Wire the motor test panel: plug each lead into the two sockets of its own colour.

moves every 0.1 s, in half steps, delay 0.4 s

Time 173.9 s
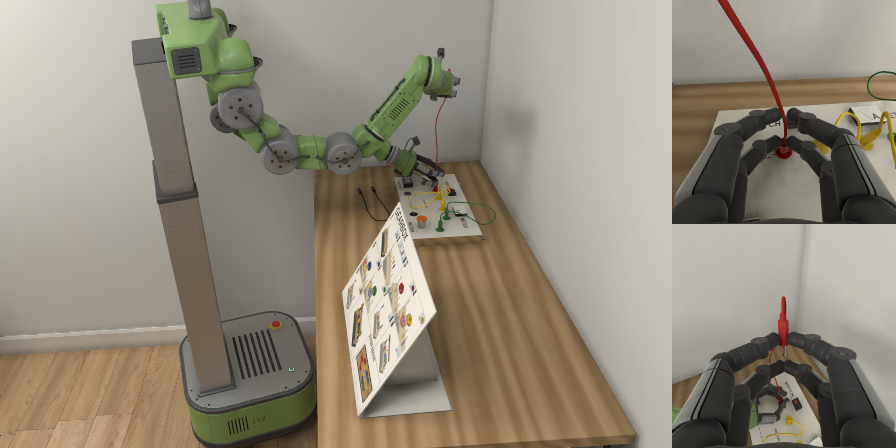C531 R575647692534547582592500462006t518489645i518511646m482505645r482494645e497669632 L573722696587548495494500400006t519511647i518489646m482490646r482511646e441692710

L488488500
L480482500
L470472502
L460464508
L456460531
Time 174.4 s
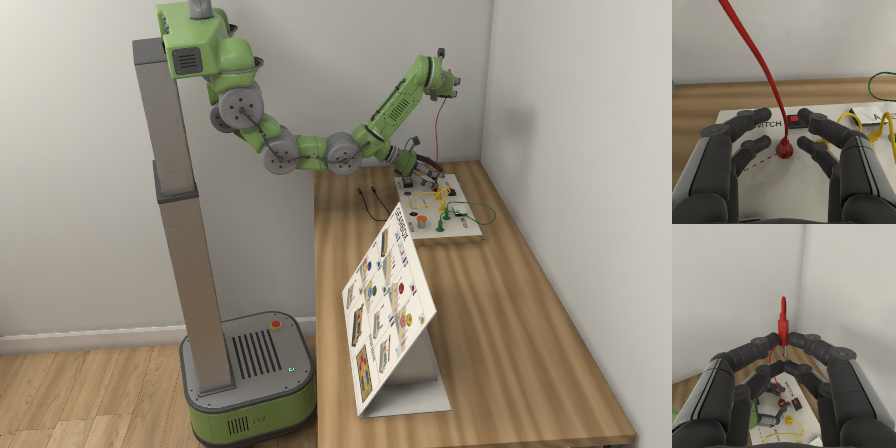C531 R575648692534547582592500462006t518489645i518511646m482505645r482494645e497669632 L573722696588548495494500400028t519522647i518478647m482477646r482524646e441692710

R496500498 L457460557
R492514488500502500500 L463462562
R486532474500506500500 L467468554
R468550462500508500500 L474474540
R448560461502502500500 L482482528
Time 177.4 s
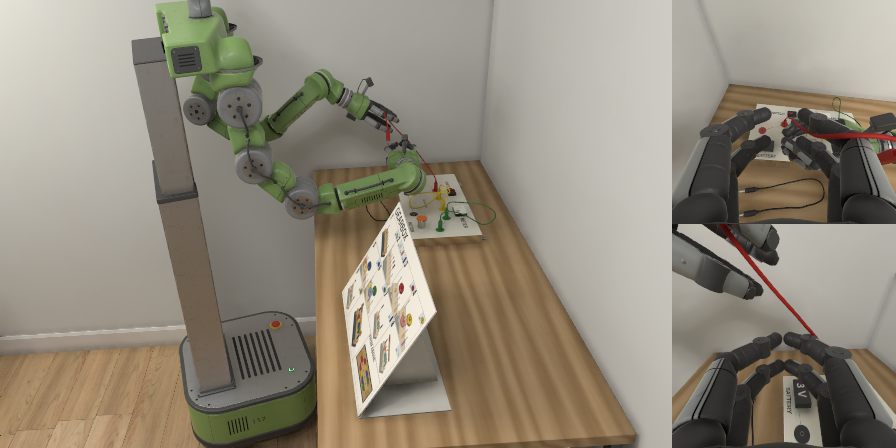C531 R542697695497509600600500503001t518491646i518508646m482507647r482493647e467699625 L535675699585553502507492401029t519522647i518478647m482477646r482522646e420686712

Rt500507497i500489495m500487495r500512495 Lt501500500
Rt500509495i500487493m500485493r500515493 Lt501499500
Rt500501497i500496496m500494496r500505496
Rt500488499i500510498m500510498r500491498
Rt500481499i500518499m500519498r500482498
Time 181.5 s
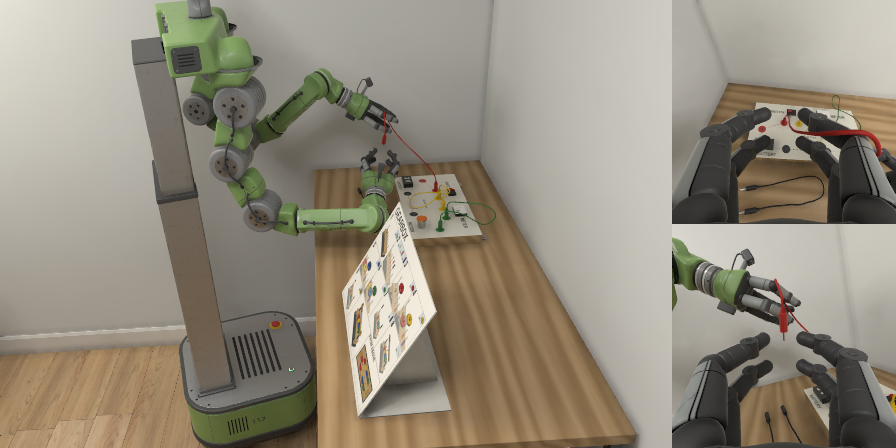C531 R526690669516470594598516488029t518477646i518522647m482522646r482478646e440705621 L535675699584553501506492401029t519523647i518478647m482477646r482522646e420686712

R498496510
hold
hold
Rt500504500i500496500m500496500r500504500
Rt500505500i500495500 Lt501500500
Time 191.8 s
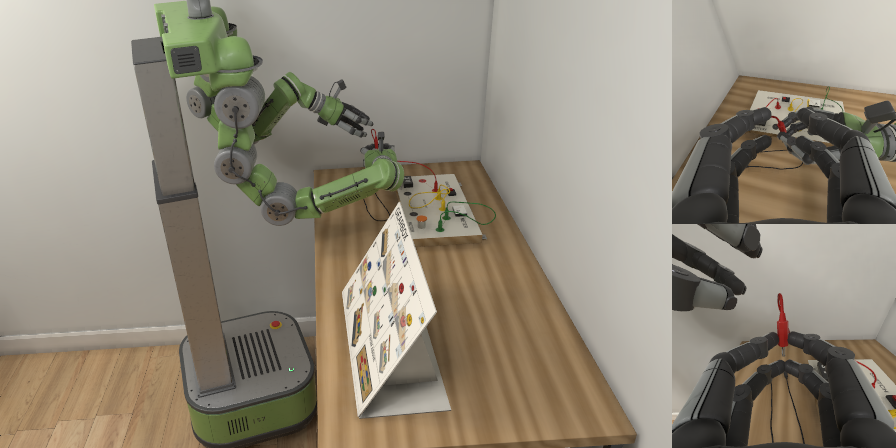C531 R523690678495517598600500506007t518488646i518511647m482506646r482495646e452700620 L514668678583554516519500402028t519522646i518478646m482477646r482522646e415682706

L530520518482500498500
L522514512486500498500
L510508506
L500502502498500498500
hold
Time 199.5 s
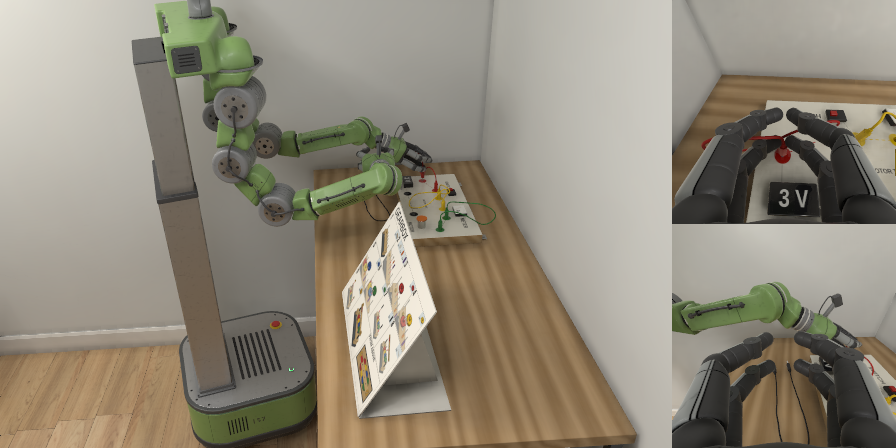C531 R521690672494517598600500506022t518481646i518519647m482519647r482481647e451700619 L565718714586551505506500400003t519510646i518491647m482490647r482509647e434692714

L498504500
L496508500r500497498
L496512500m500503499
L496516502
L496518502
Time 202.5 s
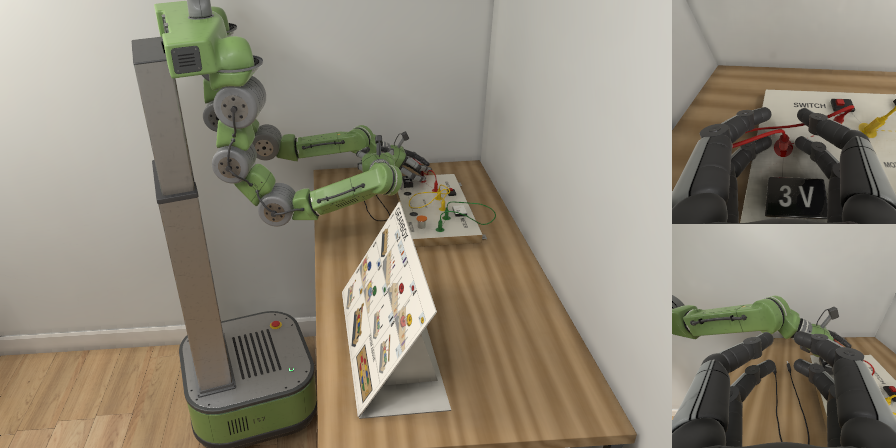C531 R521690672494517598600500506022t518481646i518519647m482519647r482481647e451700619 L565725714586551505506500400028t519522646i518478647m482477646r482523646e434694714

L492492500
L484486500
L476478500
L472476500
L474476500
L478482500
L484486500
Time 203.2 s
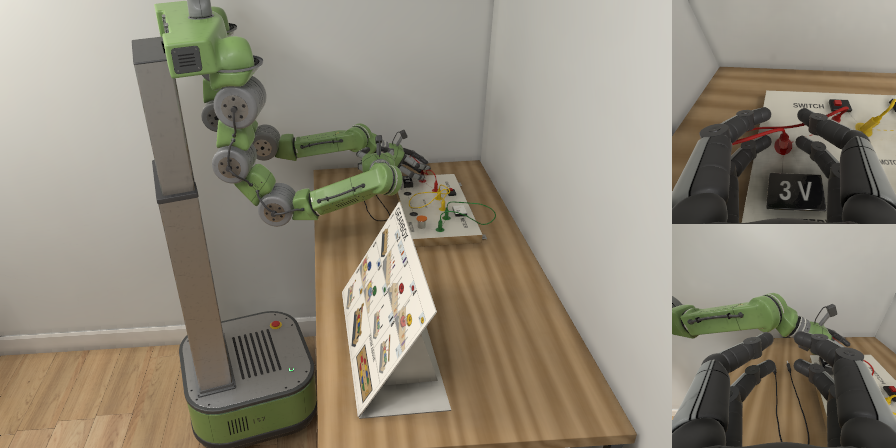C531 R521690672494517598600500506022t518481646i518519647m482519647r482481647e451700619 L563723714586551505506500400029t519522646i518478647m482477647r482523647e432694714

L488490500
hold
hold
hold
L500494500
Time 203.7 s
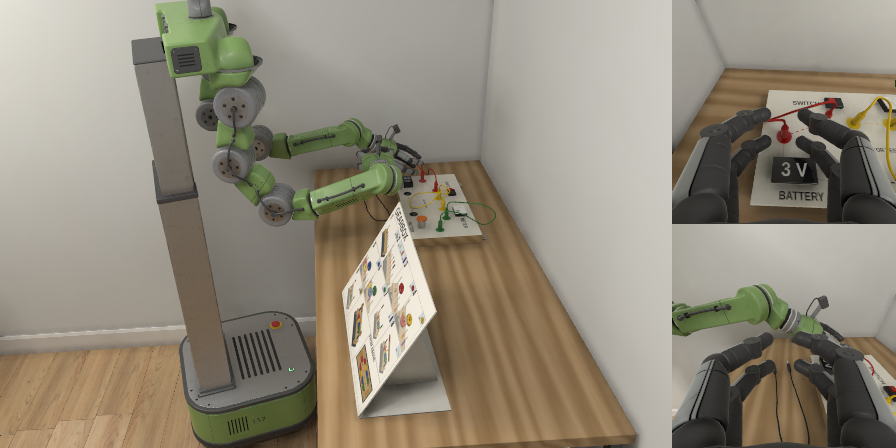C531 R521690672494517598600500506022t518481646i518519647m482519647r482481647e451700619 L557718714586551505506500400029t519522646i518478647m482477647r482523647e427694714

L502490498t500498500i500503500m500503500r500497500
L502492498500502502500t500495500i500505500m500505500r500495500
L498496500r500495500
L498498502500500500500t500495500i500505500m500505500r500495500
Lt500495500i500505500m500505500r500495500
L498498500i500505500m500505500r500495500
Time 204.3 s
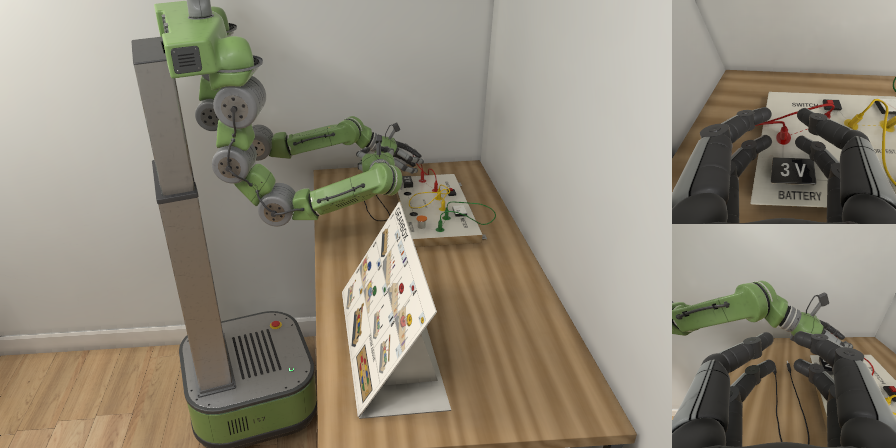C531 R521690672494517598600500506022t518481646i518519647m482519647r482481647e451700619 L557717714586551505506500400027t519521646i518479647m482479647r482521647e427694714

Lt500495500i500505500m500505500r500495500
Lt500496500i500505500m500505500r500495500
Lt500496500i500505500m500505500r500495500
Lt500495500i500505500m500505500r500494500
Li500505500m500505500r500494500
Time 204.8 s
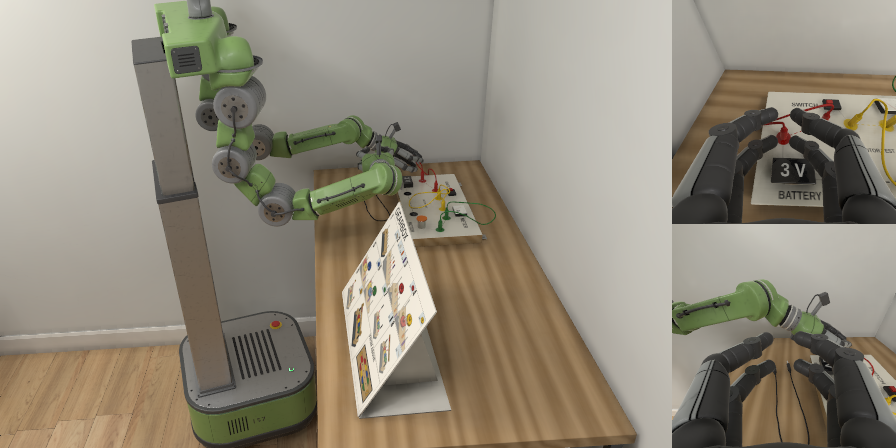C531 R521690672494517598600500506022t518481646i518519647m482519647r482481647e451700619 L557717714585552505506500400012t519514646i518486647m482486647r482514647e427694714

Lt500495500i500505500m500505500
Lt500495498i500508497m500508497r500492497
Lt500482491i500526485m500526485r500474485
Lt500487493i500520489m500520489r500479489
Lt500494498i500509496m500509496r500490496
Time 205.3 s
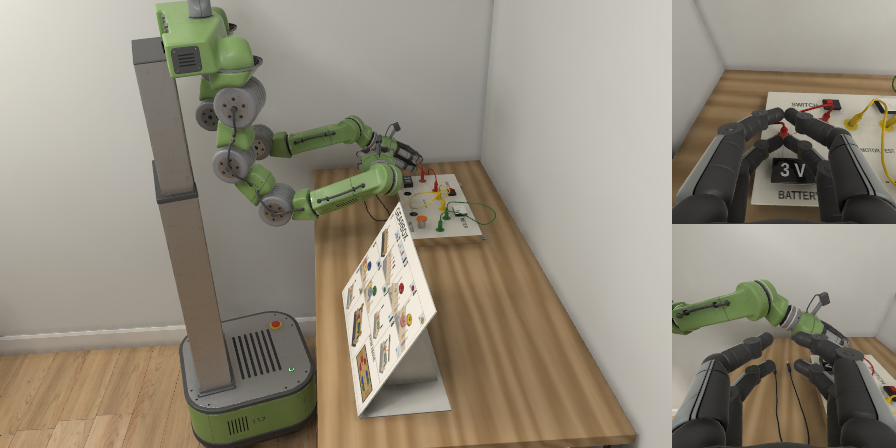C531 R521690672494517598600500506022t518481646i518519647m482519647r482481647e451700619 L557717714585552505506500400000t519507647i518493647m482492647r482507647e427694714

Lt500498499i500505498m500504498r500495498
L500498500t500498499i500504498r500495498
L514498502t500498498r500495497
L528498502
L532498502m500505498
L528500502r500496498
L516504502t500490496i500514493m500514493r500486493
L502510500t500476485i500534476m500534476r500466476
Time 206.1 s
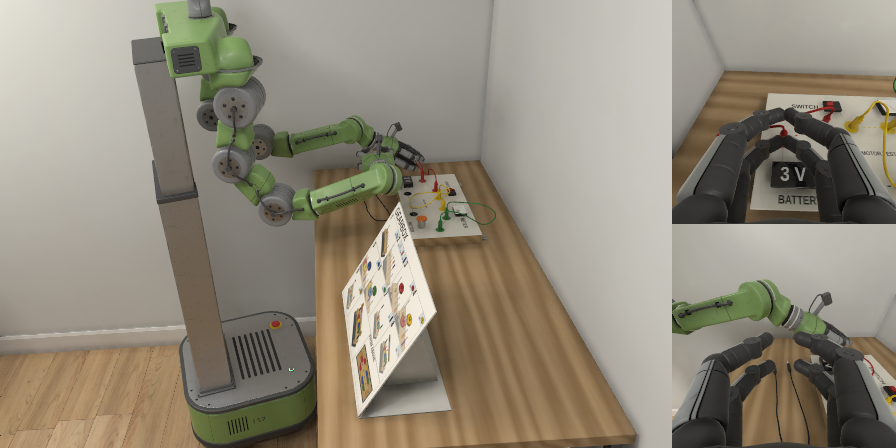C531 R521690672494517598600500506022t518481646i518519647m482519647r482481647e451700619 L560717714585552505506500400000t519506646i518494647m482493647r482506647e428693714

L496512500t500464473i500547456m500547457r500453456
L496514500t500464470i500548452m500548453r500451451
L496518502t500464471i500548453r500451452
L496522502m500548454
L494524500t499465472i500549453
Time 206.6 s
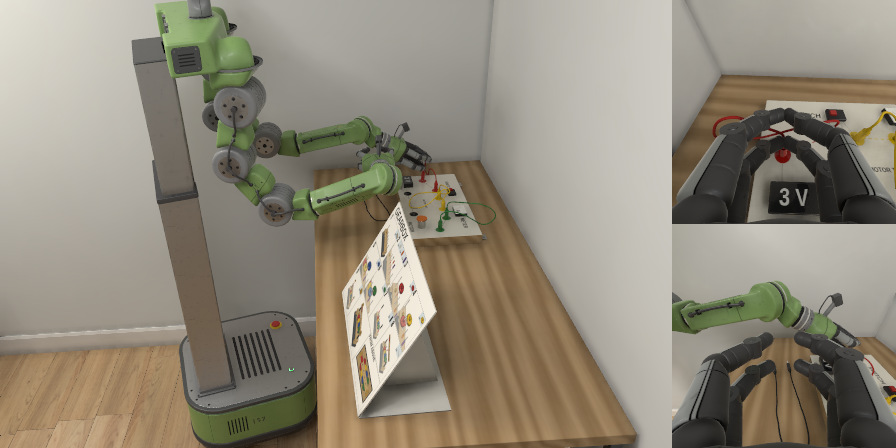C531 R521690672494517598600500506022t518481646i518519647m482519647r482481647e451700619 L565718714586551505506500400000t519505645i518495646m482495645r482505646e434692714

L494528500
L494532502
L492534502
L492534502
hold
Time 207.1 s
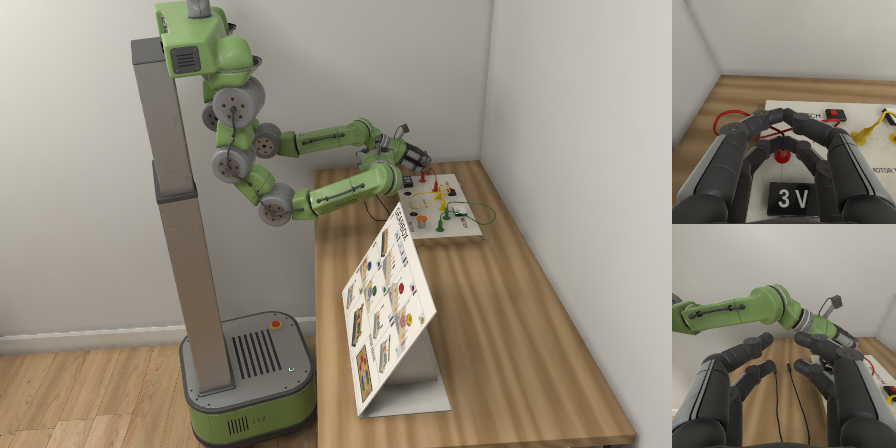C531 R521690671494517598600500506022t518481646i518519647m482519647r482481647e451700619 L565719714586550505506500400000t519503644i518495645m482495645r482505646e434692714

hold
R512502498496500500500t500497500i500502500m500503500r500497500 L496512500500500502500t500465473i500549454m500548455r500451454
R526504496494500500500t500494500i500506500m500506500r500494500 L496500500500500500500t500473482i500540469m500540469r500460468
R542508493488500498500 L490492500t500495496i500514491m500514492r500486491
R554512489480500498500 L480486498t500514502i500489501m500489501r500512501
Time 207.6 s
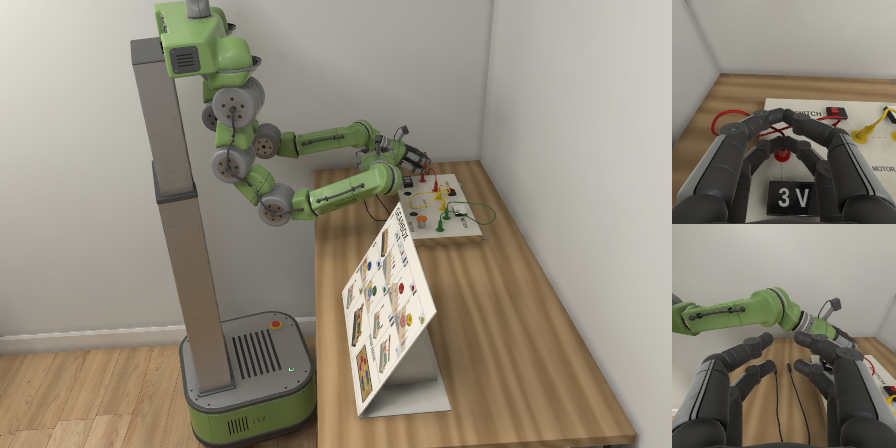C531 R521690671494517598600500506022t518481646i518519647m482519647r482481647e451700619 L565720714586550505506500400000t518503644i518495645m482495645r482505646e434693714

R560514485474500496500 L464474496504504506500t500515502i500486501m500485501r500515501
R560516485470500496500 L450466497510508514500
R558516485468498496500 L442488503524522534500m500492501
R558516485470498498500 L438516509539536554500r500503500
R554512487476498498500 L436530513545550563500e538470504
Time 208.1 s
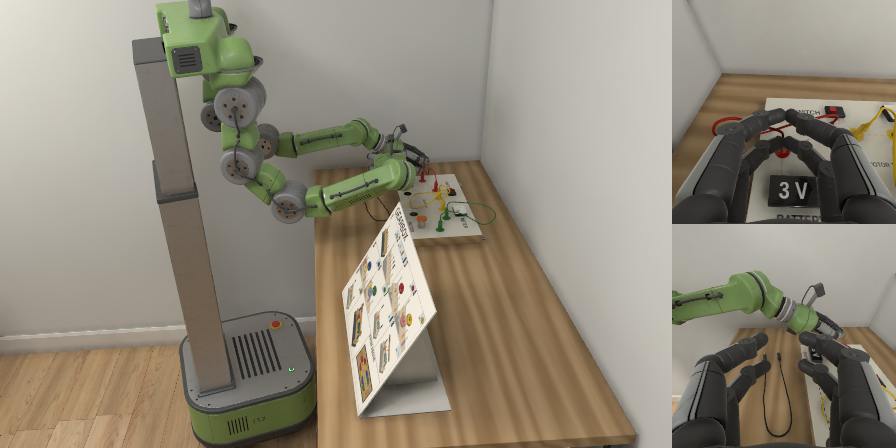C531 R531693669494528596600500507034t518475646i518525647m482525647r482476647e460698618 L562718714586551505506500400002t518510645i518492645m482492645r482508645e432693714

R544510489482500498500 L436528513543558565500e548470505
R530506492e518490500 L432520513537566564500e550462507
R518502494494500498500e522496500 L430512515531572560500
Re516498500 L428508517523576556500
R500496500 L432504517519576552500
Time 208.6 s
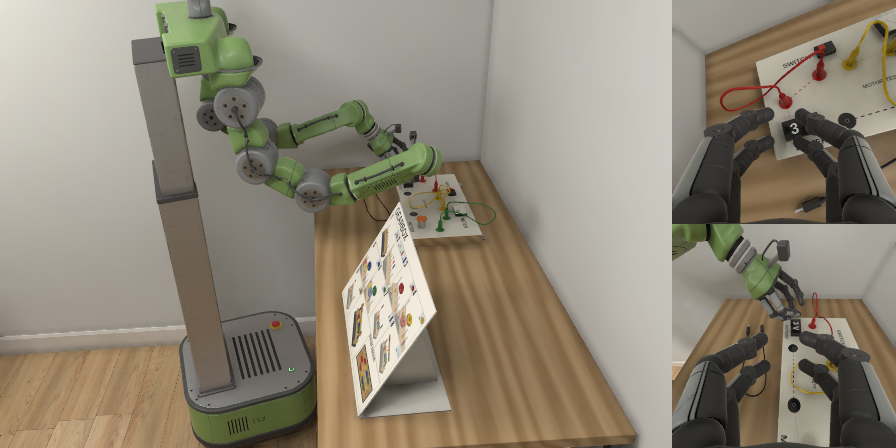C531 R547698665492550586600500509034t518475646i518525647m482525647r482475647e477689618 L546720715561579502471525408022t518519647i518481647m482481646r482520647e432688715

L440502519513570544500
L448502517508560536500
L462504512504542524500
L474506508502526514500
L484504504502512508500
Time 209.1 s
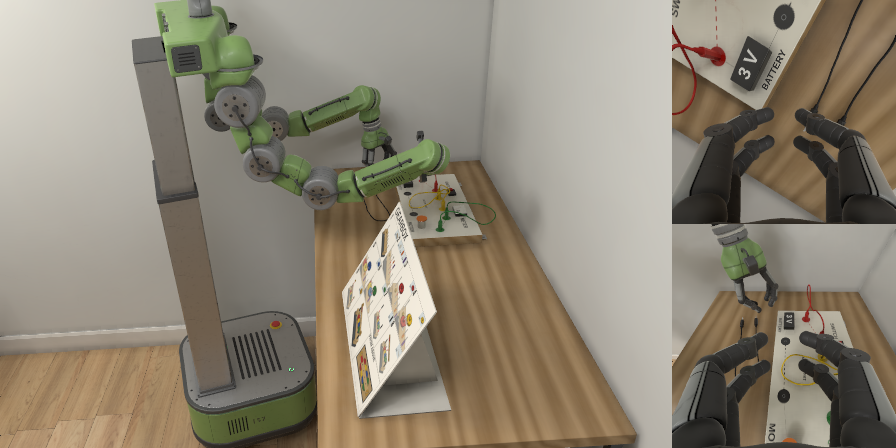C531 R551699664492554584600500509034t518475646i518525647m482525647r482475647e482687617 L528724719516599499413514454022t518519647i518481647m482481646r482520647e441679717

hold
hold
hold
L500520500
L500542498
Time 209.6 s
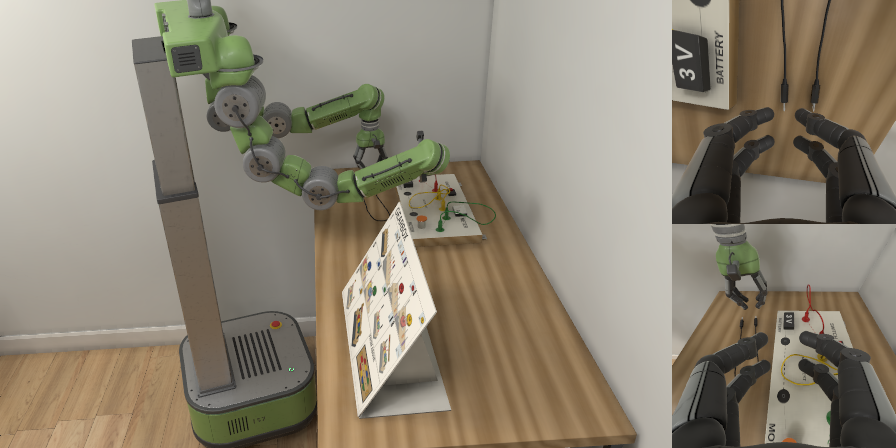C531 R551699664492554584600500509034t518475646i518525647m482525647r482475647e482688617 L520725721500600500402500480022t518519647i518481647m482481646r482520647e444676717

L498558496498498500500
L498558496
L498546498
L498526500500500498500
L498510500
hold
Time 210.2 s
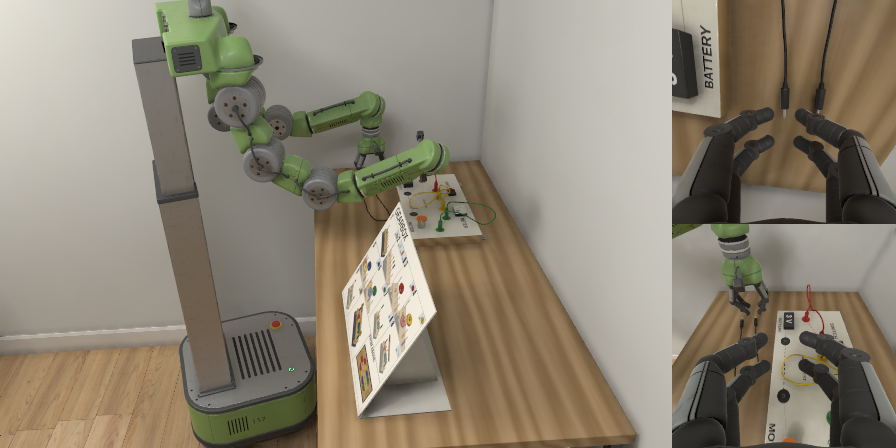C531 R551699664492554584600500509034t518475646i518525647m482525647r482475647e482688617 L520733720499600500402499479022t518519647i518481647m482481646r482520647e444679717

Lr500499500
Lt500497500i500502500m500502500r500498500
Lt500495500i500504500m500504500r500495500
hold
Lt500495500i500505500m500504500r500496500
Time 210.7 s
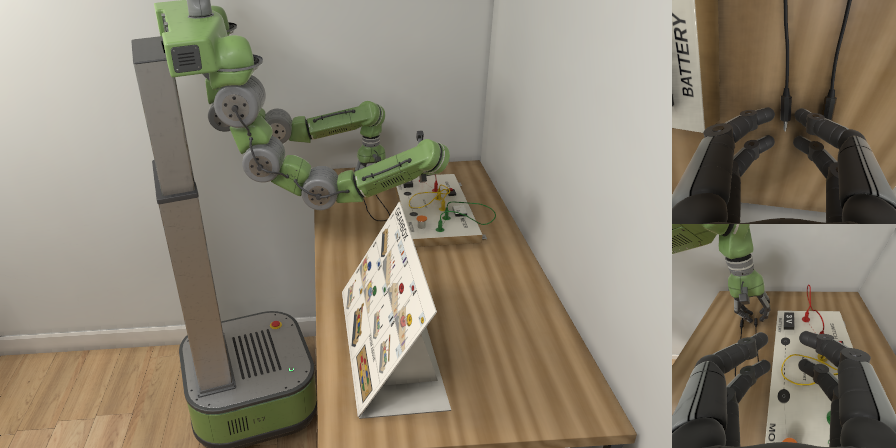C531 R550699664492554584600500509034t518475646i518525647m482525647r482475647e482688617 L521739720500600500402500479022t518519647i518481646m482481646r482520646e444682717

Lt500495500i500505500m500504500r500496500
Lt500495500m500504500r500496500
Lt500495500i500505500m500504500r500496500
Lt500499500i500500499m500504500r500495500
Li500500499m500504500r500495500
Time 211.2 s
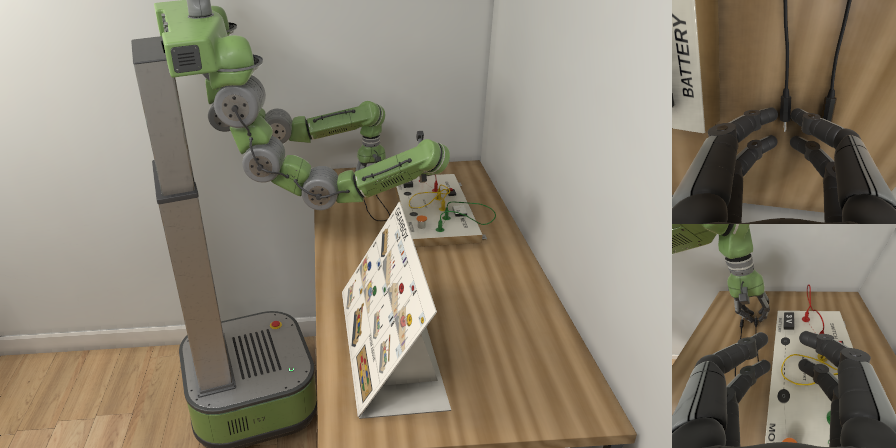C531 R551699664492554584600500509034t518475646i518525647m482525647r482475647e482688617 L521739720500600500402500479013t518514647i518486646m482485646r482515646e444682717

Lm500504500r500495500
Lm500505500r500495500
Li500499500m500505500
Lt500494498i500506498m500505498r500495498
Lt500490496i500512495m500511494r500489494
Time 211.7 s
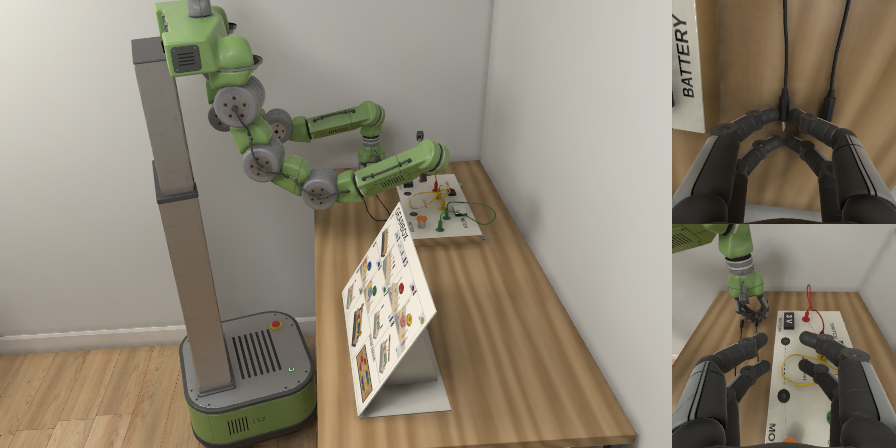C531 R551699664492554584600500509034t518475646i518525647m482525647r482475647e482688617 L521739720500600499402500479010t518513647i518487646m482491646r482509647e444681717

Lt500487494i500518493m500516491r500483491
Lm500515492r500484492
hold
hold
L496496502
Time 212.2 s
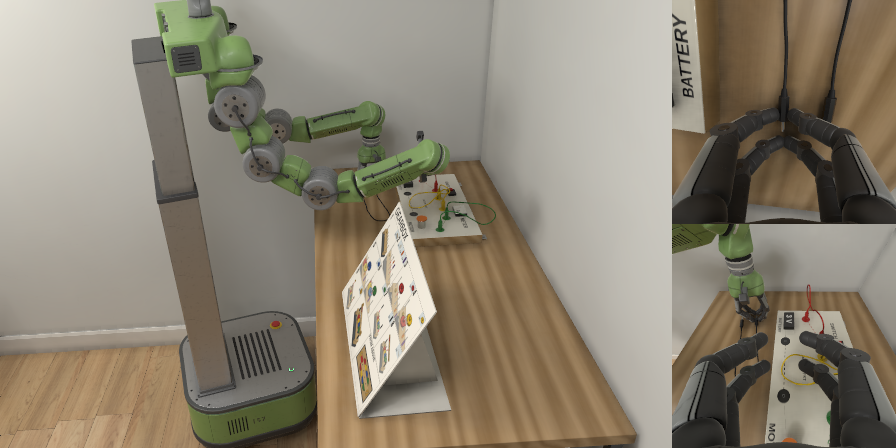C531 R551699664492554584600500509034t518475646i518525647m482525647r482475647e482688617 L521739720500600500402500479007t518511646i518487646m482494646r482506646e444682717

L496484500
L502460494496498498500
L510436488490496494500
L516412480482490488500e508476506
Re502502500 L518396474474486484500e500472510
L516390474468484480500
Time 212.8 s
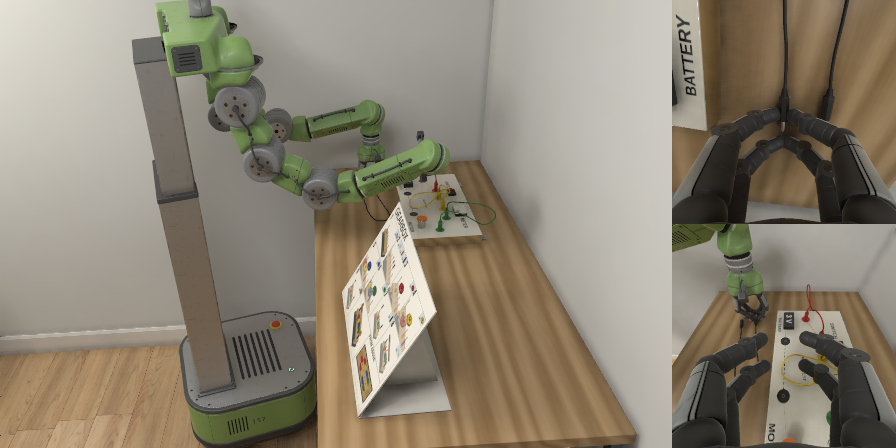C531 R551699664492554584600500509034t518475646i518525647m482525647r482475647e482688617 L521737720500600499402500479006t518510646i518488646m482494646r482505646e443681717

L512390474464484476500
L508390478460482474500
L506390480456480473500
L502392480454478471500e468502514
R498500502500502500500e500498500 L500394482452478471500e468522512
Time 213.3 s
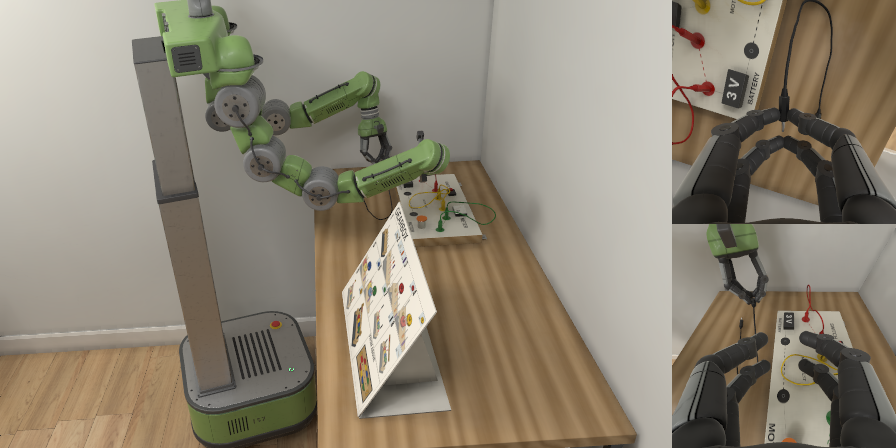C531 R551699664492554584600500509034t518475646i518525647m482525647r482475647e482688617 L526712713515597479406508467006t518510646i518488646m482494646r482505646e443674719

R498498502500506502500e492498500 L498394482452478471500
R496498500498512504500 L498390484452478471500
R494500500498528506500 L496392484452478471500
R494498500498542506500e474516502 L498390486454478471500e476528500
R492498502498552502500e470510502 L502386486456480473500e488526500
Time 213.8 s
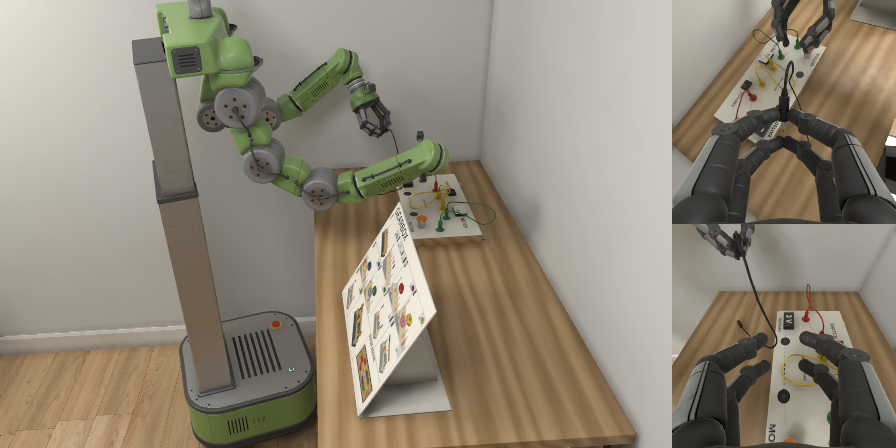C531 R551699664493554584600500508034t518475646i518525647m482525647r482475647e482688617 L528682707545573449417513445006t518510646i518488646m482494646r482505646e434673722

R490498504498558498500 L508386486460482474500
R490500504502554494500 L520398486468484478500
R492500502504542492500 L530416488476488484500
R496500500502528494500 L534436490486492490500
R498500500502516496500 L534456492492496494500
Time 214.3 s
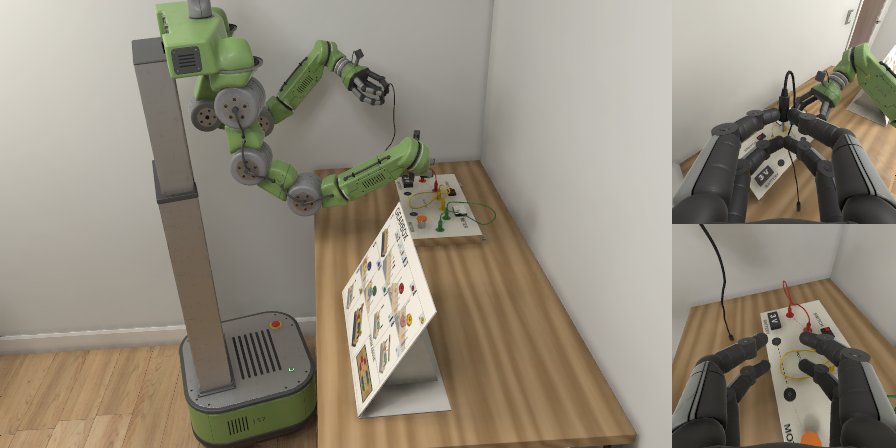C531 R551699664518556581597505476034t518475646i518525647m482525647r482475647e471692618 L529651702570535438433505426006t518510646i518488646m482494646r482505646e427678723

L530470494
L526478496
R498498500500500498500 L524480494
L522482494
L522482494
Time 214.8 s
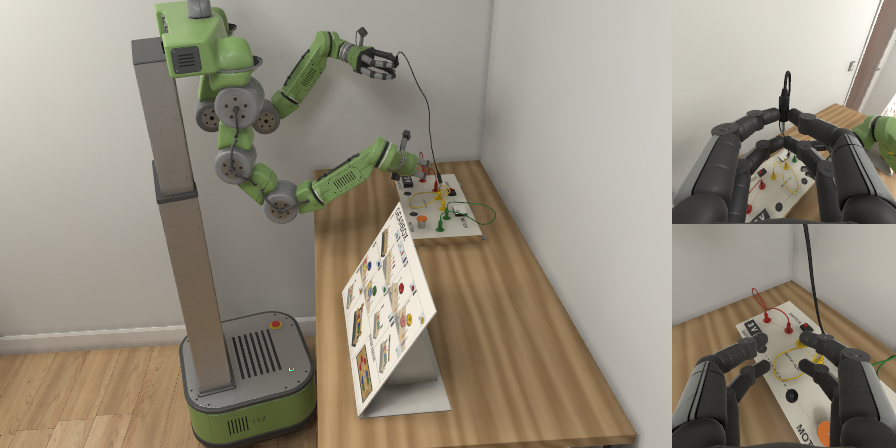C531 R550699665543553573586501449034t518475646i518525647m482525647r482475647e454699621 L536634700578518439439500421006t518510646i518488646m482494646r482505646e433675723

Re510508500 L524482496t500489496i500517493
L526480494
L524480494
L522480494
L520482494
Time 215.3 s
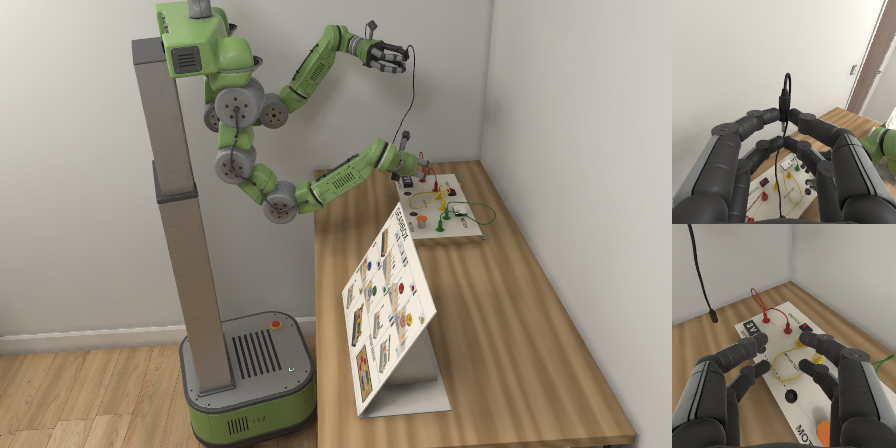C531 R550699664544553573586500448034t518475646i518525647m482525647r482475647e454699621 L544628698578517440439500421006t518510646i518488646m482494646r482505646e440670724

L514484496
L510486496
hold
L500496500
hold
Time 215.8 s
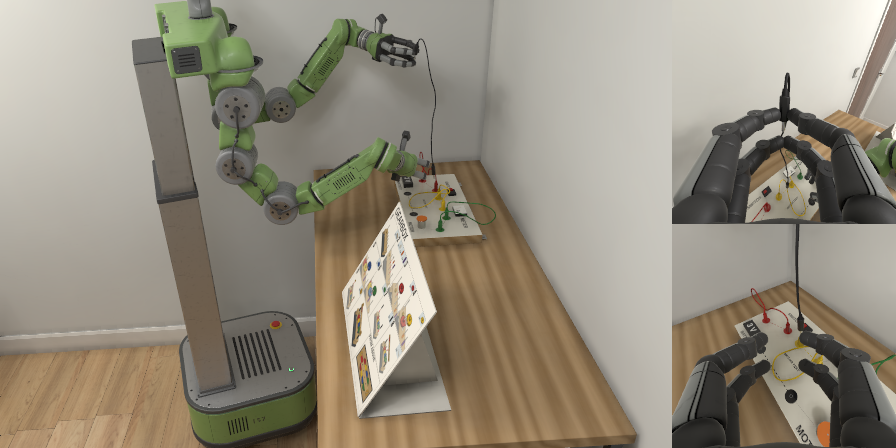C531 R551699664544553573586500449034t518475646i518525647m482525647r482475647e454700621 L551623696578517440439500421006t518511647i518489646m482494646r482505646e447666724

hold
hold
hold
hold
hold
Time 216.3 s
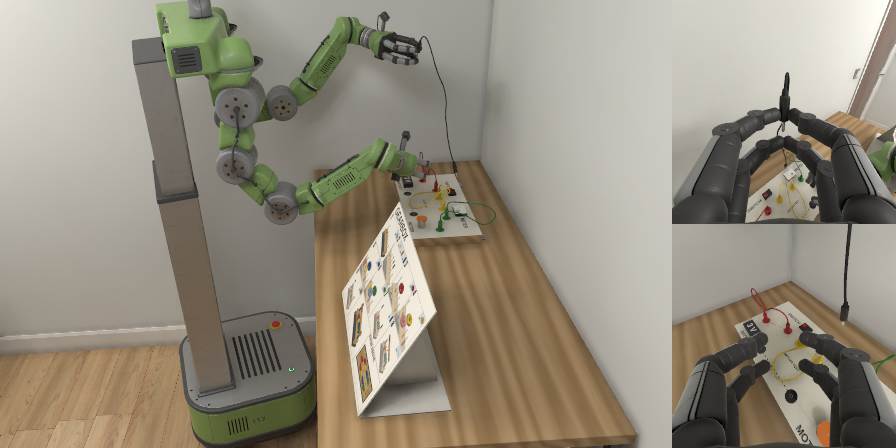C531 R550699664544553573586500449034t518475646i518525647m482525647r482475647e454700621 L553622696578517440439500421006t518511647i518489646m482494646r482505646e448664724

hold
hold
hold
hold
hold
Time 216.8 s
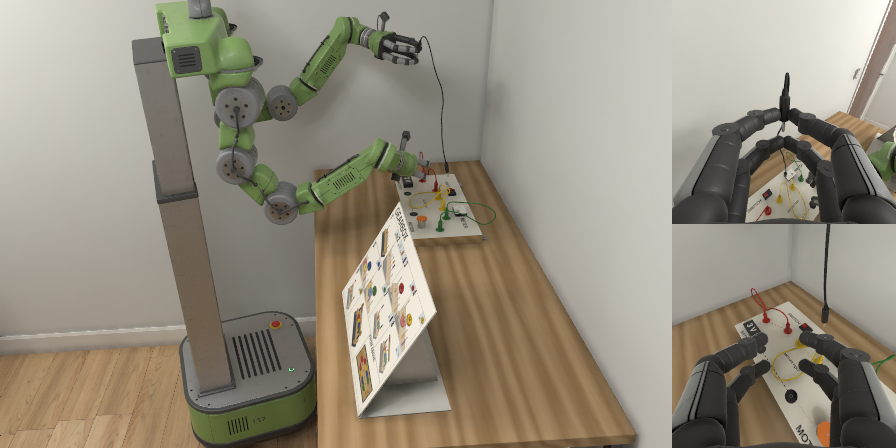C531 R550699664544553573586500449034t518475646i518525647m482525647r482475647e454700621 L553622696578517440439500421006t518511647i518489646m482494646r482505646e448664724

hold
hold
hold
hold
hold
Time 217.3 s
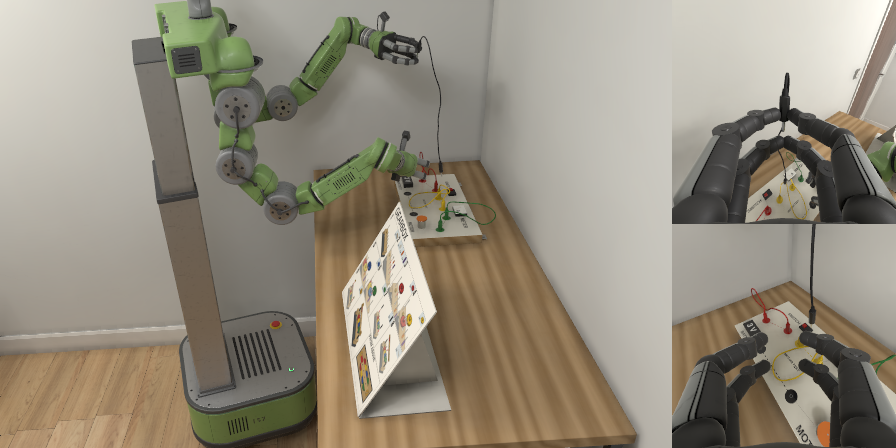C531 R550699664544553573586500449034t518475646i518525647m482525647r482475647e454700621 L553622696578517440439500421006t518511647i518489646m482494646r482505646e448664724

hold
hold
hold
hold
hold
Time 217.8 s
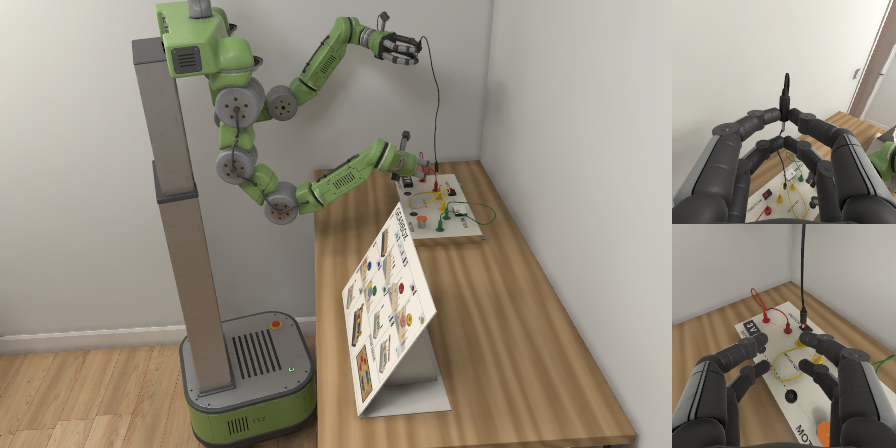C531 R550699664544553573586500449034t518475646i518525647m482525647r482475647e454700621 L553622696578517440439500421006t518511647i518489646m482494646r482505646e448664724

hold
hold
hold
hold
hold
